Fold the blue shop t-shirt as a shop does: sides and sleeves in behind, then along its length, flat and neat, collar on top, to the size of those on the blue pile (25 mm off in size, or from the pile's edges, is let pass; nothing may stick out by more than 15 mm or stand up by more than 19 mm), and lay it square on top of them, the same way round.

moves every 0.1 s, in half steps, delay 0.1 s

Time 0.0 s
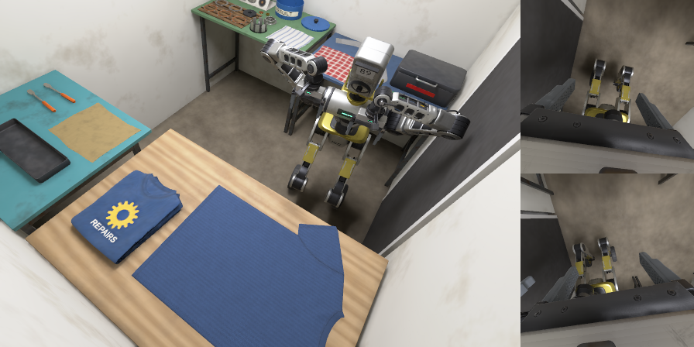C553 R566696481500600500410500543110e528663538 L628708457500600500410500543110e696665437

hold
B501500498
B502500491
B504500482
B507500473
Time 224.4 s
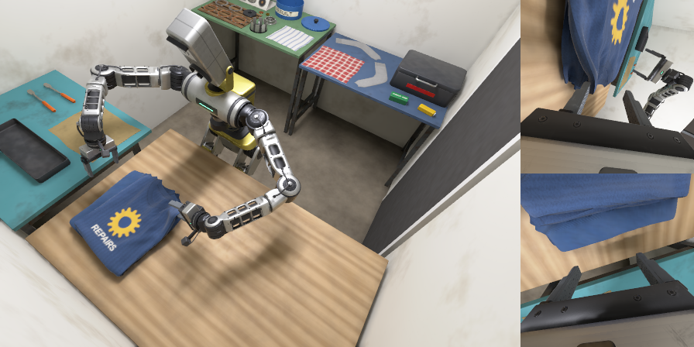C553 R363730417488598483444479420100e355681497 L441734376425543551464410524060e543705386

R501474489 L504488493497500497500
L501496498
hold
hold
hold
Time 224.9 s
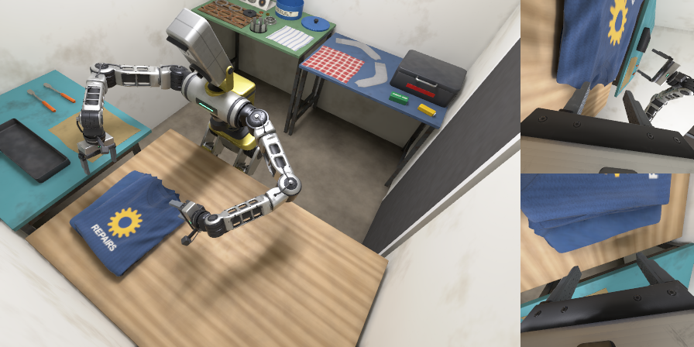C553 R363727415486597480444476421100e356679496 L442732375426545550462411525060e544704386

hold
L502506500494500491492
L506510500487500483484e499478496
L507510502484500479500
L506510500484500479492
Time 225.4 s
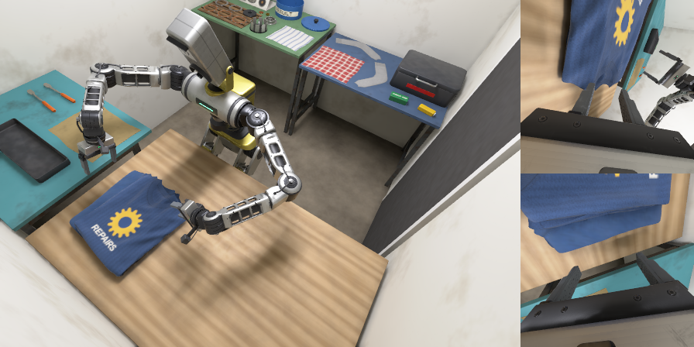C553 R363727415486597480444476421100e356679496 L442733375430554547455416530044e543702385

L506510500484500479500
L506510500484500479492
L506512500484500479500
L504512501484500479492
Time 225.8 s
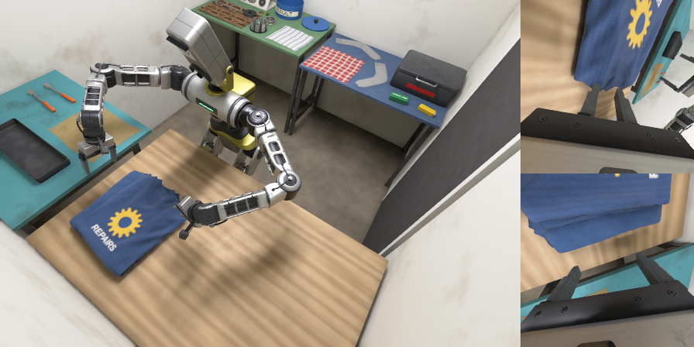C553 R363727415486597480444476421100e356679496 L444736376440569540442428538028e542699384

L504510501484500479500
L505510503484500479496
L503516503484500479500
L497520505486500479496
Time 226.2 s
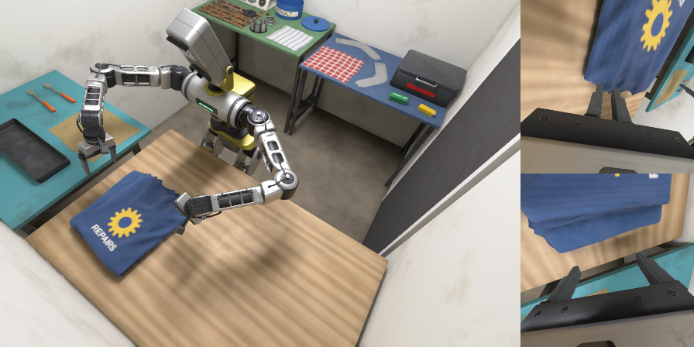C553 R363727415486597480444476421100e356679496 L445738376452582532432443546016e539695383

L493524506486500479500
L495522505484500479497e471482491
L495522505485500481500
L493522506485500481500
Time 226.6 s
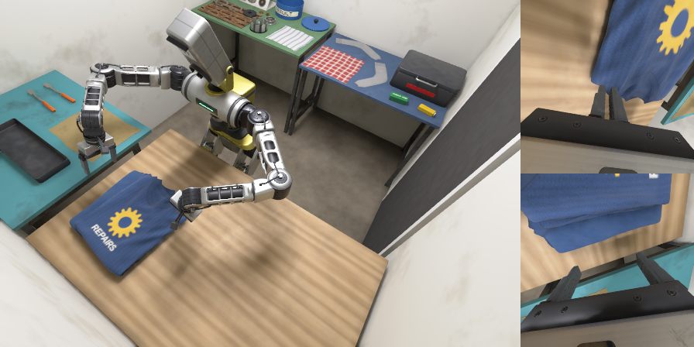C553 R363727415486597480444476421100e356679496 L444743377466592522424460551009e533693381

L493524506486500479500
L495524505486500479491
L495522505485500481500
L495522505485500481500
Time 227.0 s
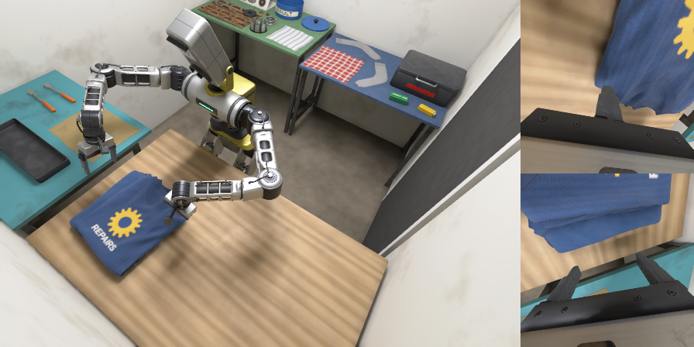C553 R363727415486597480444476421100e356679496 L442748378481597513419477554000e525691380

L495522505490500486500
L495524503496500493500
L497524503497500497500
L497522503497500497500
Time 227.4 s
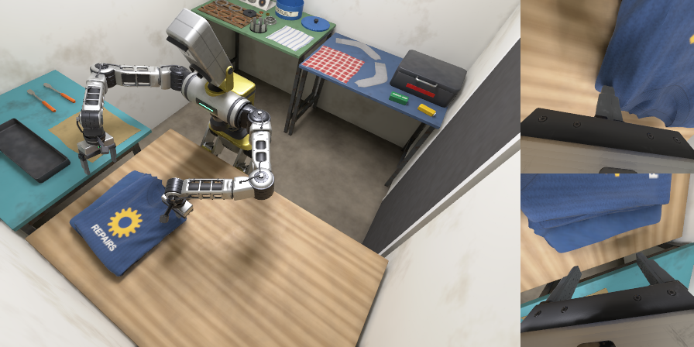C553 R363727415486597480444476421100e356679496 L441753379490599507417488555000e519691379

L495522505497500497500
L497522503
L498520500500500498500
L498516500
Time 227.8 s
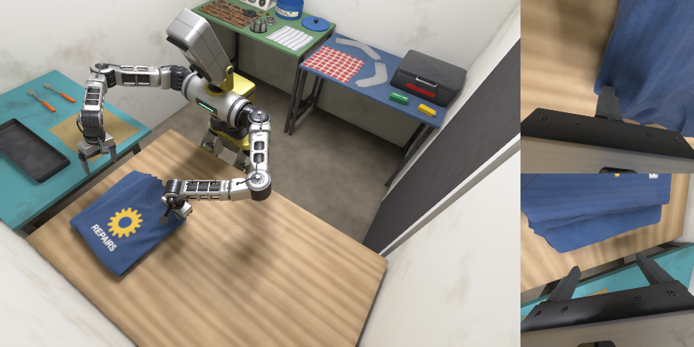C553 R363727415486597480444476421100e356679496 L440758380492600505417491555000e516693379

L498512500
L500512500
hold
hold
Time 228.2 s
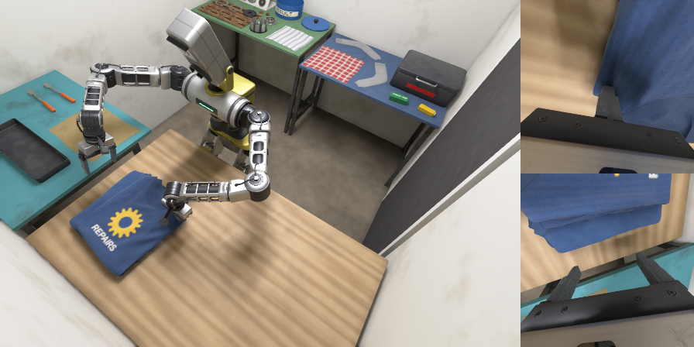C553 R363727415486597480444476421100e356679496 L440761380493600505417491555000e515694379

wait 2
L500502500
L500504500
L500508500
L500508500
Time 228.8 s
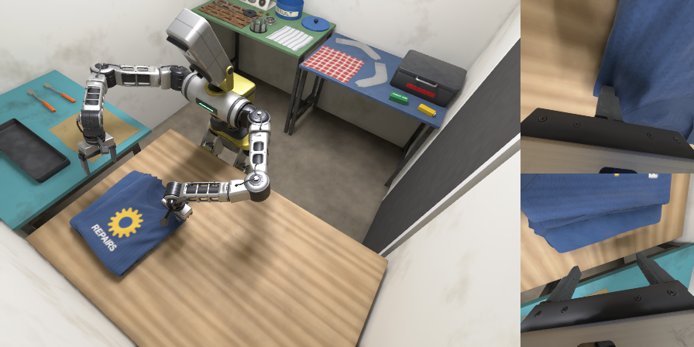C553 R363727415486597480444476421100e356679496 L440761380493600505417491555000e515694379

L500506500
L500506500
hold
L500504502
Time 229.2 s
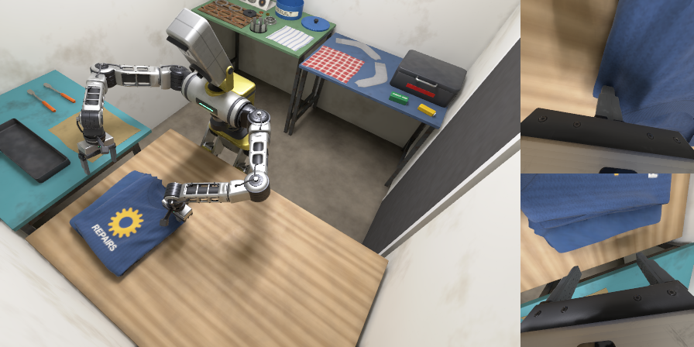C553 R363727415486597480444476421100e356679496 L440762380493600505417491555000e515695379

L500506502
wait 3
L513504501
L526504504
L532506504
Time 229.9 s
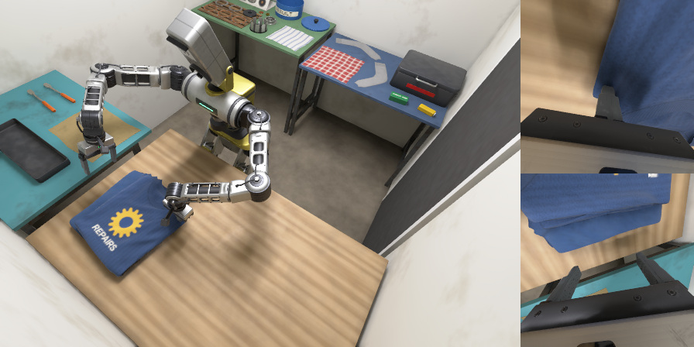C553 R363727415486597480444476421100e356679496 L442762380492600505417491555000e516695379

L534504504
L533504502
L533502502
L532500502
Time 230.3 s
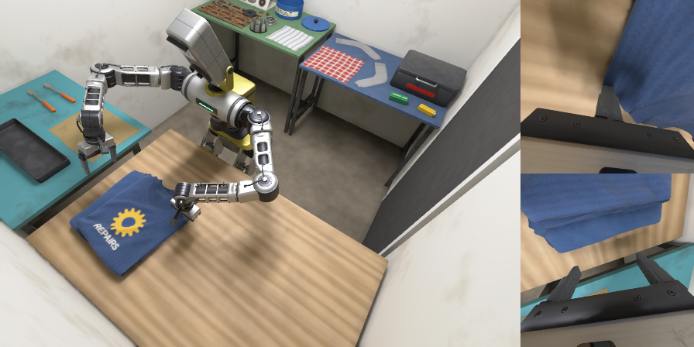C553 R363727415486597480444476421100e356679496 L449763381493600505417491555000e525695380

L532500504
L533500508
L534500512
L534500512
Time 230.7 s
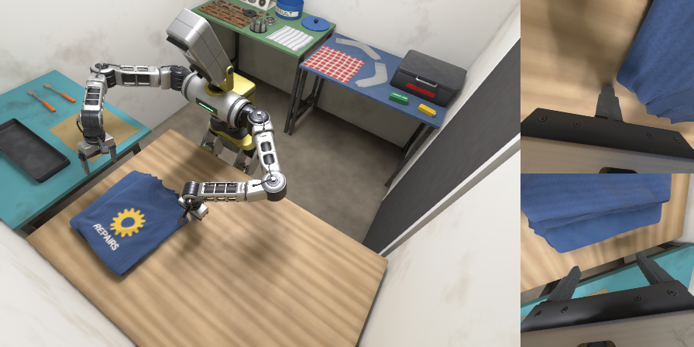C553 R363727415486597480444476421100e356679496 L456763383493600505417491555000e530695381

L534500512
L534500514
L534500514
L534500514
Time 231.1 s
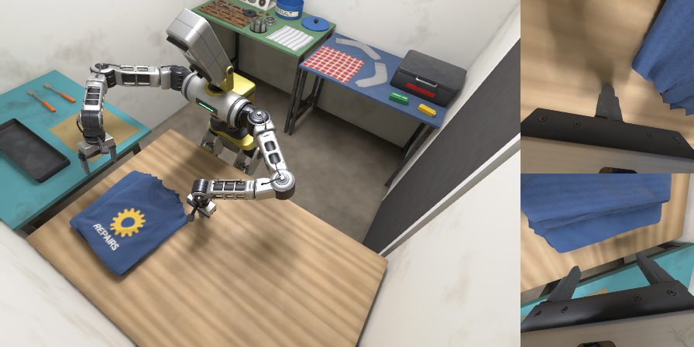C553 R363727415486597480444476421100e356679496 L463763386493600505417491555000e537695382

L536500514
L536500514
L534500514
L534502514
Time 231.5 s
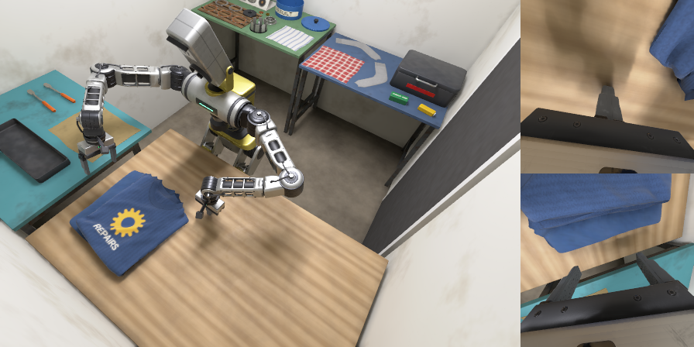C553 R363727415486597480444476421100e356679496 L471763389493600505417491555000e545695385

L536502514e532492515
L536500512
L534498512
L534500514
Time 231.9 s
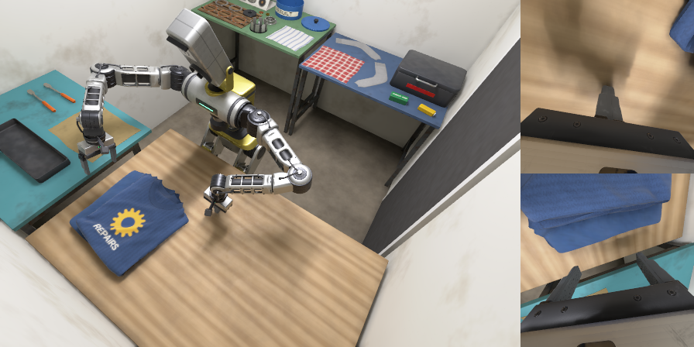C553 R363727415486597480444476421100e356680496 L478763392492600505417491555000e552694389

L536502514
L536500514
L534500514
L534500514
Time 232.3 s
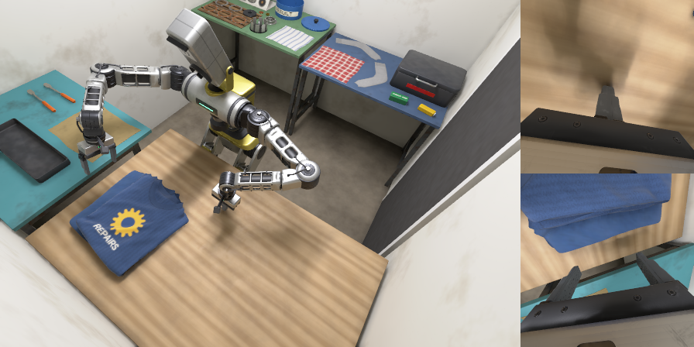C553 R363727415486597480444476421100e356679496 L486763395493600505417491555000e560694394

L534500514
L534500514
L534500512
L536500512
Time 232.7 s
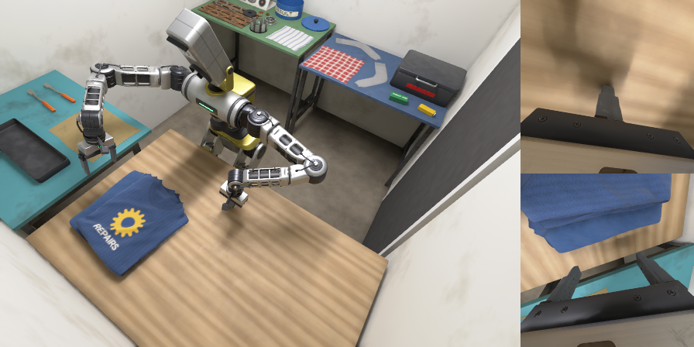C553 R363727415486597480444476421100e356679496 L494763399493600505417491555000e567694400

L534500512
L521500509
hold
hold
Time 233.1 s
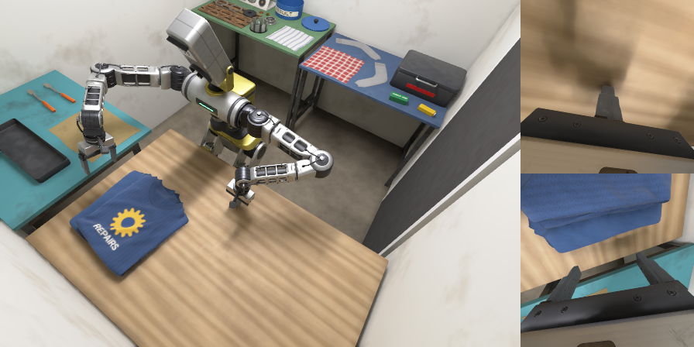C553 R363727415486597480444476421100e356679496 L499763401493600505417491555000e573694407

hold
B496500500
B483500500
B468500500
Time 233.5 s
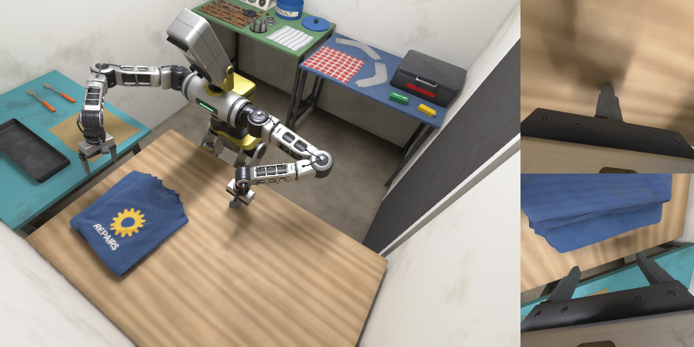C553 R364727416486597481444476421100e356679497 L500763402493600506417491555000e574694407

B458500500
B458500500
B469500500
B486500500
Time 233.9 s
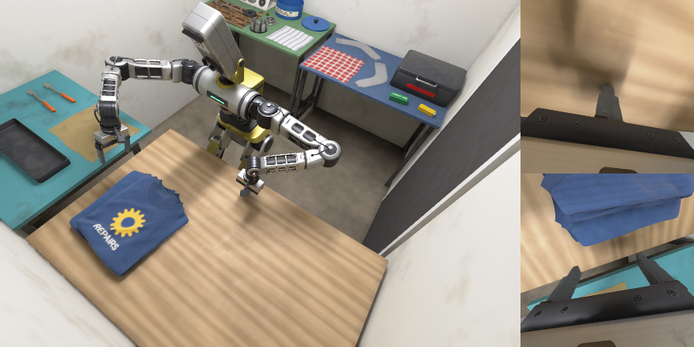C553 R374727430486597480444476421100e365679510 L510763416493600505417491555000e583694420

hold
hold
hold
hold
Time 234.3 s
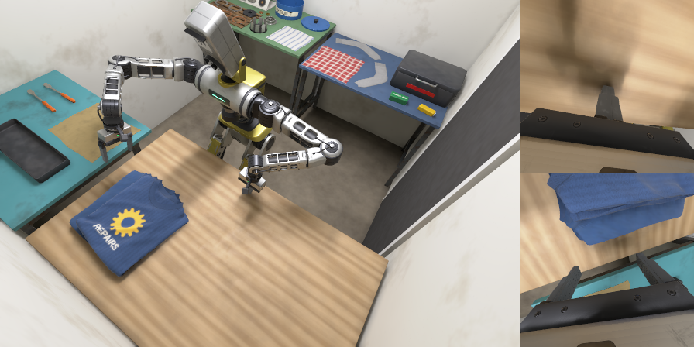C553 R375727431486597480444476421100e367679513 L511763417493600505417491555000e585694423

hold
L491492496497510497510
L482482492492520494509
L477478491490522492500
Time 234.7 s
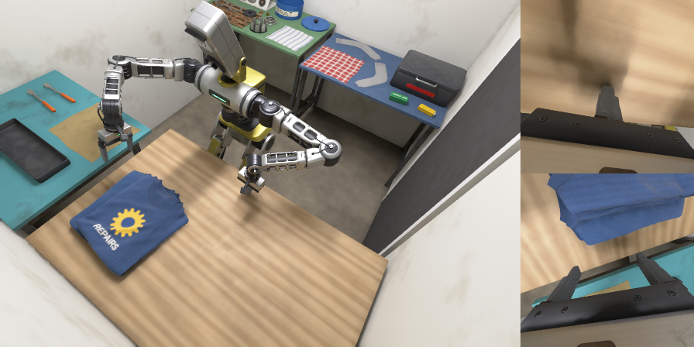C553 R375727431486597480444476421100e367679512 L509762416495600504420493559008e584694421

L479480491490522492504
L479480491492524492500
L479480491492524492504
L477480491490522492500
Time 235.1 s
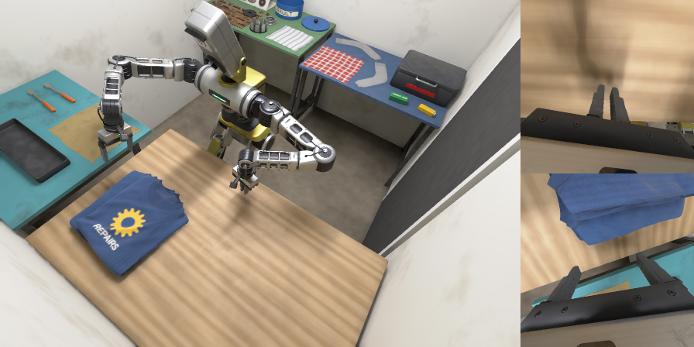C553 R375727431486597480444476421100e367679512 L505757414501600498432502573016e577693414

L478480493490522492504
L480480493492522492500
L479480491492524492503
L475486490488526495500
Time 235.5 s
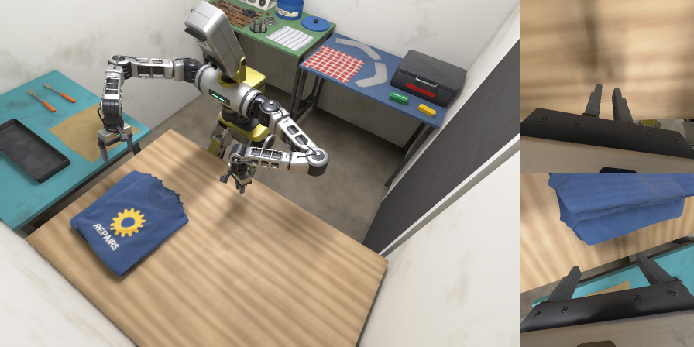C553 R375727431486597480444476421100e367679512 L500753412506599490445512583023e569692408

L471492491487526497503
L471496491487528499500
L470496489487528499503
L470496489487528497500e466490486
